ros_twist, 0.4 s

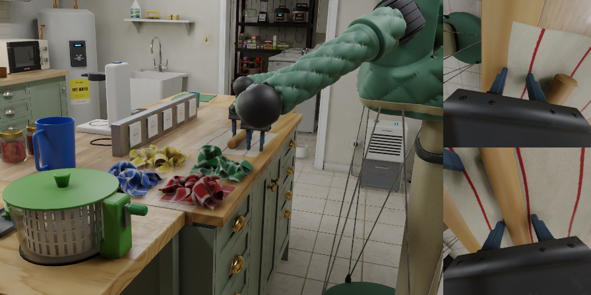R 618 18 929, 0 0 -100, 100 -2 0, 58. L 532 134 923, 0 0 -100, 100 0 0, 40. Base. Camera 139 1725 1400, 30 -91 -28, -95 -32 2

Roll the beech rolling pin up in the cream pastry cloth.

right_twist: {linear: {x: 0.000, y: -0.002, z: 0.076}, angular: {x: 0.00, y: 0.00, z: 0.00}}
right_gripper: {position: 0.058}
left_twist: {linear: {x: 0.000, y: 0.000, z: 0.000}, angular: {x: 0.00, y: 0.00, z: 0.00}}
left_gripper: {position: 0.040}
cmd_vel: {linear: {x: 0.000, y: 0.000}, angular: {z: 0.000}}
